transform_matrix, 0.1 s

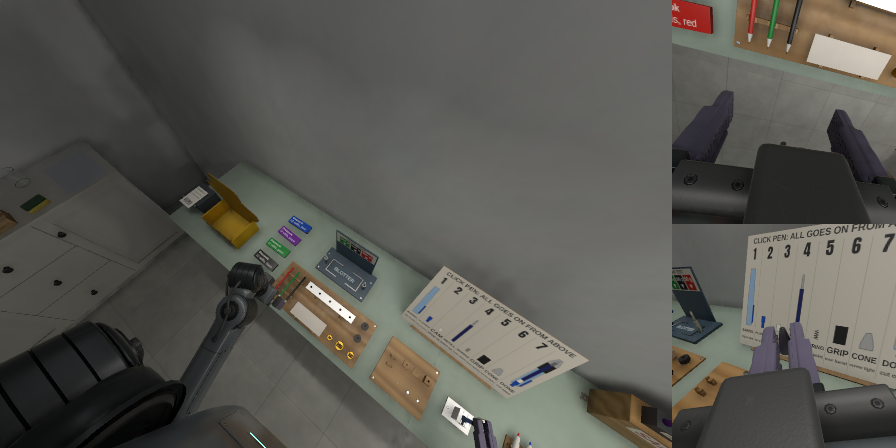R 294 -374 193, 90 44 -3, 44 -90 3, 13. L 234 314 211, 0 0 -100, 0 -100 0, 94. Base. Camera 216 37 970, 42 28 -86, 55 -84 0
right matrix: 0.018 0.444 0.896 0.294 0.041 -0.896 0.443 -0.374 0.999 0.029 -0.034 0.193; gripper: 0.013
left matrix: 1.000 0.000 0.000 0.234 0.000 -1.000 0.000 0.314 0.000 0.000 -1.000 0.211; gripper: 0.094
base: 0.000 0.000 0.000

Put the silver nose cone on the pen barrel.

right matrix: -0.058 0.442 0.895 0.286 -0.019 -0.897 0.442 -0.393 0.998 0.008 0.060 0.188; gripper: 0.010
left matrix: 1.000 0.000 0.000 0.234 0.000 -1.000 0.000 0.315 0.000 0.000 -1.000 0.211
